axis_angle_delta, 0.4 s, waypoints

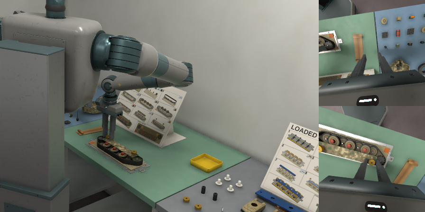R 479 -27 855, 0 1 -100, 38 92 1, 33. L 646 174 927, 0 0 -100, 48 88 0, 44. Base. Camera -1113 -695 1658, 91 24 -35, 29 -95 8

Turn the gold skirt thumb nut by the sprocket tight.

right position: 0.0 0.0 0.0; rotation: 0.00 0.00 1.00 37.5; gripper: 0.0
left position: 0.0 0.0 0.0
base: 0.0 0.0 0.0
